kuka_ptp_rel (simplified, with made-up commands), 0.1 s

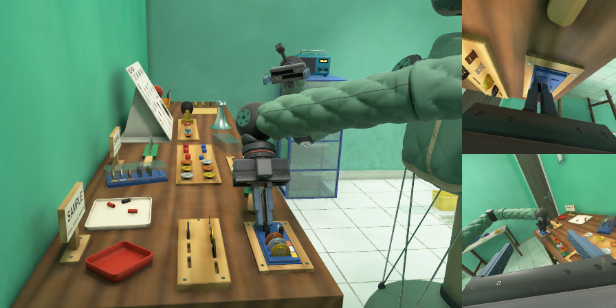R joints 37 47 -21 138 -98 44 11, 595 -92 260, 38 92 -7, 90 -39 -19, 110. L joints 108 51 -118 105 -105 100 -40, 771 411 33, 2 57 -82, -100 4 0, 8. Torso joints 479. Base. Camera 962 1151 383, -16 -95 -27, -99 16 2

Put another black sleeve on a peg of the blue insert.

L: PTP_REL {A1 0.01, A2 -0.01, A3 -0.10, A4 0.21, A5 -0.35, A6 -0.11, A7 -0.23}
L: GRIP(22.7)
